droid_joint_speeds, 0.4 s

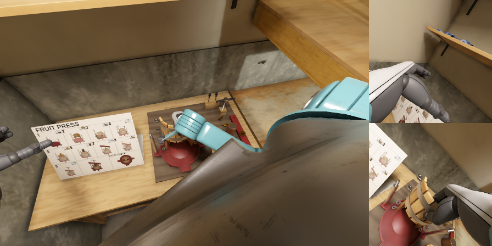R joints -8 20 -19 126 -13 -87 50, 351 -248 280, 0 0 -100, 89 -45 0, 2, tips 16 39 124, 21 55 125, 5 56 125. L joints -3 7 -10 142 7 -62 80, 432 120 525, 55 -77 -32, -81 -59 1, 96, tips 15 12 123, 21 -106 124, 4 -106 125. Torso joints 590. Base. Head -39 55. Camera 69 -46 836, 44 -36 -82, -63 -77 0

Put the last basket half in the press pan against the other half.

[-0.49, -0.04, -0.26, -0.15, -0.47, 0.47, 0.40, 1.00, 0.000, 0.000, 0.000, 0.000, 0.000, 0.000, 0.000, 0.000, 0.000, 0.01, 0.00, 0.00, 0.00, 0.00, -0.01, 0.00, 0.00, 0.000, 0.000, 0.000, 0.000, 0.000, 0.000, 0.000, 0.000, 0.000, -0.002, 0.000, 0.000, 0.000, 0.00, 0.00]
